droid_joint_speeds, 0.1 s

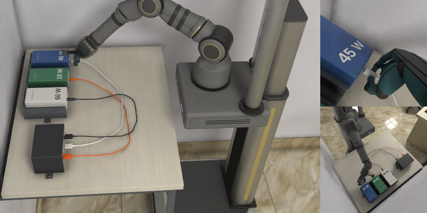R joints 27 60 15 81 95 -43 -38, 575 -252 43, 29 -6 -95, -1 -100 6, 3, tips 14 27 90, 16 48 92, 6 38 53. Torso joints 575. Base. Camera 413 1276 1281, -10 -71 -70, -99 9 5

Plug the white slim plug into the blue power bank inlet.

[0.00, 0.00, 0.00, 0.00, 0.00, 0.00, 0.00, 1.00, 0.000, 0.000, 0.000, 0.000, 0.000, 0.000, 0.000, 0.000, 0.000, 0.000, 0.000, 0.000, 0.00]
